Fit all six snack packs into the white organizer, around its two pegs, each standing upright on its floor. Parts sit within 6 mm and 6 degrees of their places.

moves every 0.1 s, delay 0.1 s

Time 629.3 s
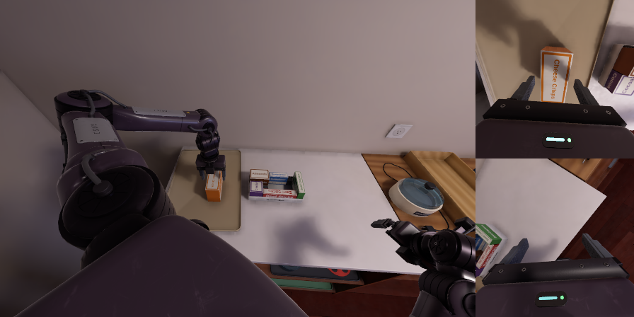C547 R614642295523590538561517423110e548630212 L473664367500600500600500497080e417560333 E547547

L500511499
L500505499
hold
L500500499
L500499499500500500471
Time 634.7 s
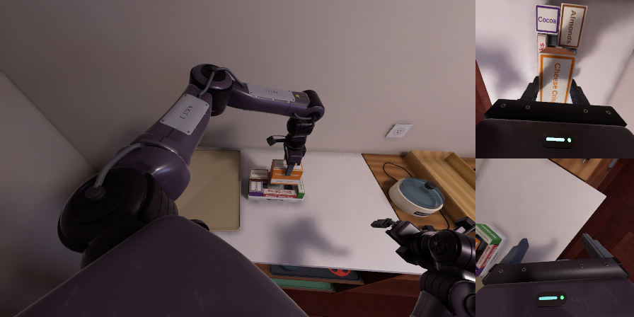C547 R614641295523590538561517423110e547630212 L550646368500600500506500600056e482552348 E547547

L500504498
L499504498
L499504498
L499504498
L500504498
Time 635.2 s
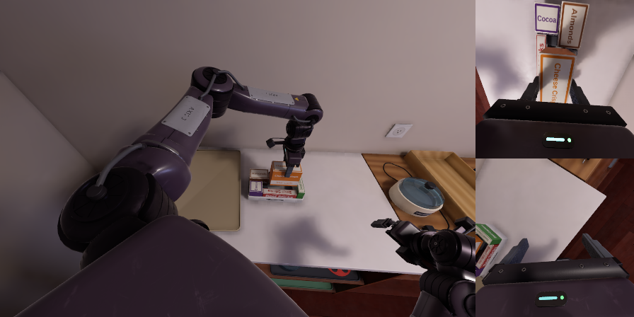C547 R614642295523590538561517423110e547630212 L550649368500600500506500600056e483554348 E547547

L500504499
L500505499
L499505498
L499504498
L499503499
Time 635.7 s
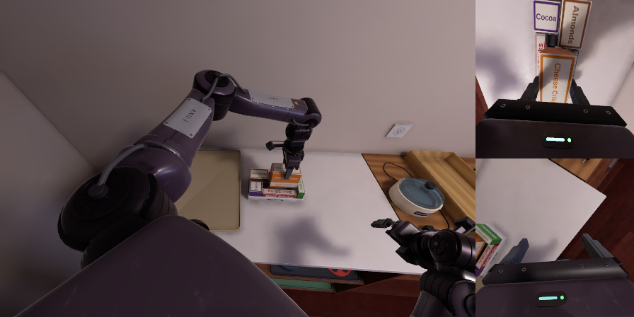C547 R614642295523590538561517423110e547630212 L550652368500600500506500600056e483555348 E547547

L500502500
L500503499
L500504498
L499504499
L499504499
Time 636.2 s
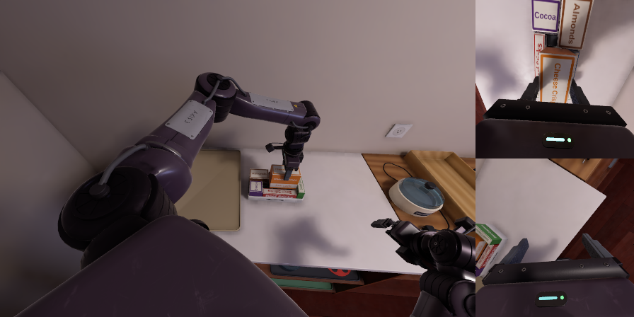C547 R614642295523590538561517423110e547630212 L550655368500600500506500600056e484557348 E547547

L499504498
L500504498
L500504498
L500504498
L500504498
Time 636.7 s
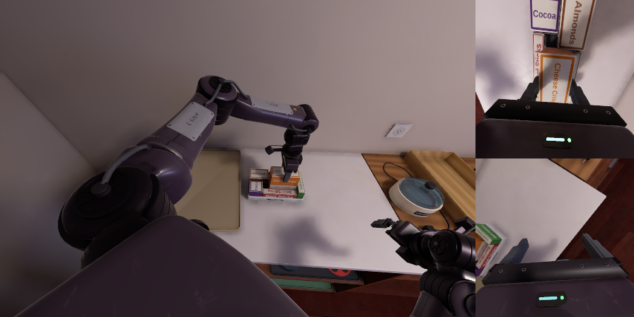C547 R614642295523590538561517423110e547630212 L550658368500600500506500600056e485558348 E547547

L499504498
L499504498
L499504499
L500504499
L500504498
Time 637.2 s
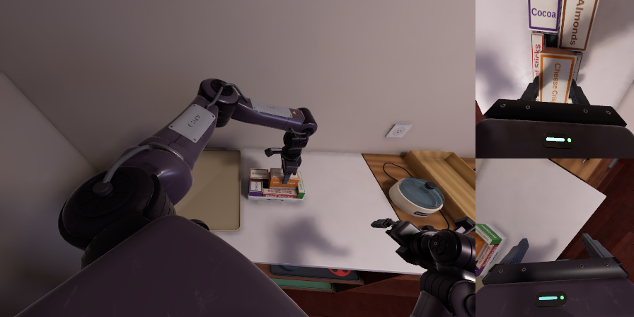C547 R614641295523590538561517423110e547630212 L550661368500600500506500600056e485560348 E547547

L500504498
L499504498
L499504498e507502499
L499504499e506501498
L500504499e506503498
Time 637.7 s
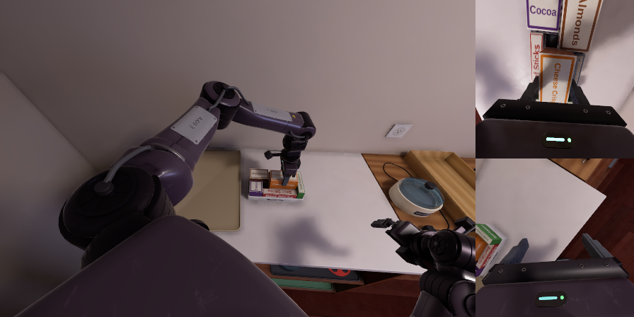C547 R614642295523590538561517423110e547630212 L550664368500600500506500600056e486562347 E547547

L500505498e506505498
L500504498e506503498
L499504498e507503499
L500504499e506505498
L499504499
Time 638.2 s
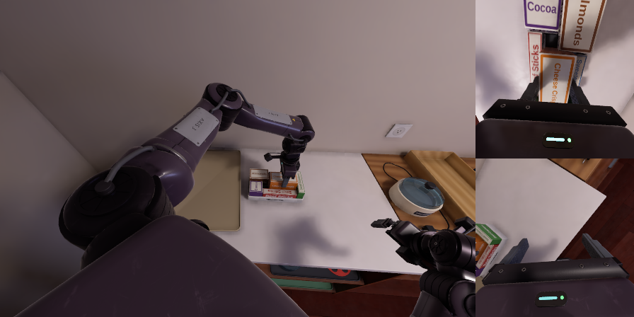C547 R614642295523590538561517423110e547630212 L550668368500600500506500600056e487562347 E547547

L500504498
L500504498
L500499498
hold
hold
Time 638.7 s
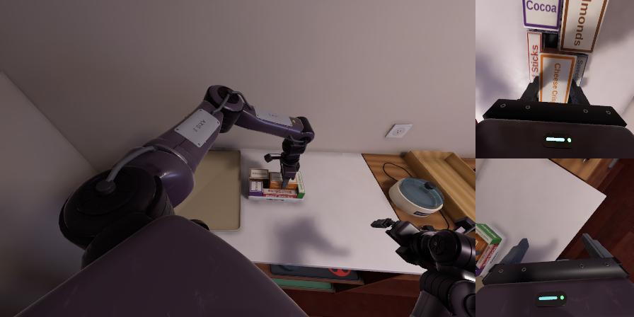C547 R614642295523590538561517423110e547630212 L550669368500600500506500600056e488564347 E547547

hold
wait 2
L499499499500500500512
L499499498
L499499498
hold
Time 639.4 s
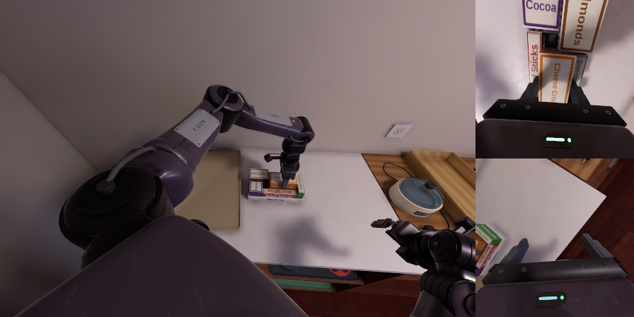C547 R614642295523590538561517423110e547630212 L550669368500600500506500600065e488563347 E547547

hold
L500494499
L500489499
L499479498
L499470497500500500540
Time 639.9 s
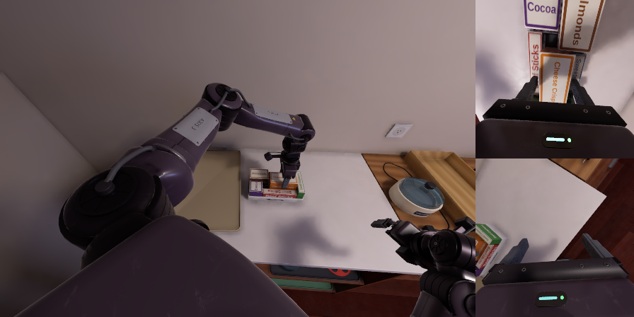C547 R614642295523590538561517423110e547630212 L550666368500600500506500600068e487562347 E547547

L499464491500500500540
L499461482500500500540
L498468472500500500540
L498479463500500500532e496486500
L498488462e503485498
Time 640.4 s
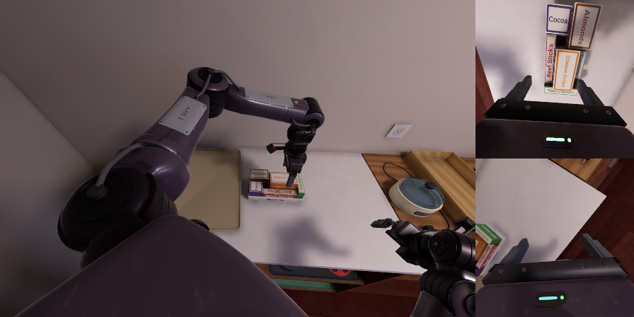C547 R614641295523590538561517423110e547630212 L550648359501600500506500600100e481554349 E547547

L499492467500500501500e502490499
L499496476e503496499
L499497484
L499498491
hold
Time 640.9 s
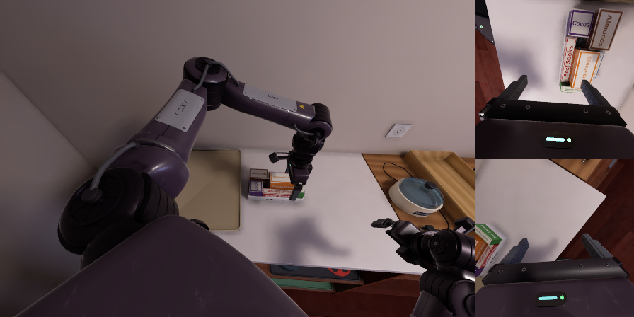C547 R614641295523590538561517423110e547630212 L549645346500600500506500600110e480549349 E547547

hold
hold
hold
hold
hold
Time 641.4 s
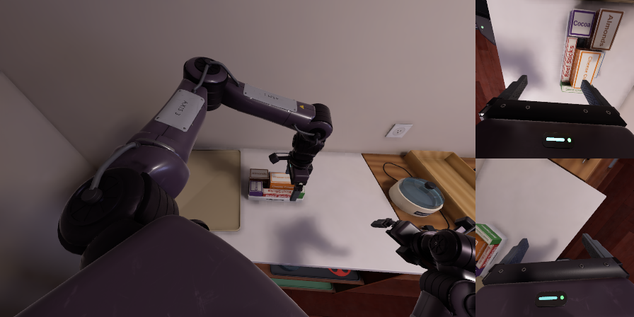C547 R614641295523590538561517423110e547630212 L549645346500600500506500600110e480549349 E547547

hold
hold
hold
hold
hold
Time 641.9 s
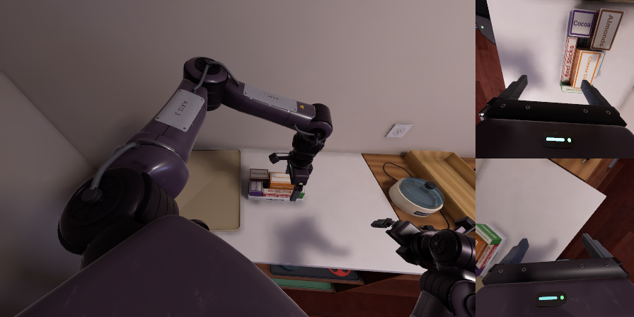C547 R614641295523590538561517423110e547630212 L549645346500600500506500600110e480549349 E547547

done
